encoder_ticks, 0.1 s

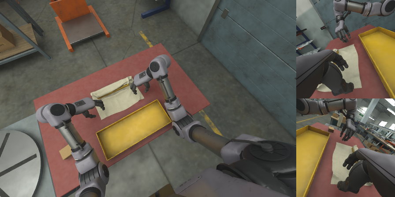R joints 22 -1 101 45 -109 -45, 491 -131 66, -15 15 -98, 36 93 8, 45, tips 15 17 125, 23 77 126, 5 77 126, -11 40 66, -27 37 59. L joints 23 1 100 46 -109 -46, 493 139 65, -16 -14 -98, -33 94 -8, 45, tips 15 -17 124, 23 -77 126, 5 -77 125, -11 -40 66, -27 -37 60. Torso joints 484. Base. Camera 209 -27 711, 32 -17 -93, -48 -88 0
2301,2036,3195,2555,811,1540,45,15,17,125,23,77,126,5,77,126,-11,40,66,-27,37,59,2309,2054,3182,2576,805,1524,45,15,-17,124,23,-77,126,5,-77,125,-11,-40,66,-27,-37,60,484,0,0,2048

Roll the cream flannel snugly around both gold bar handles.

2298,2039,3195,2563,794,1550,45,15,17,125,23,77,126,5,77,125,-11,40,67,-28,37,60,2306,2054,3184,2578,788,1533,46,15,-17,124,23,-77,126,5,-78,125,-12,-39,66,-27,-37,60,484,0,0,2048
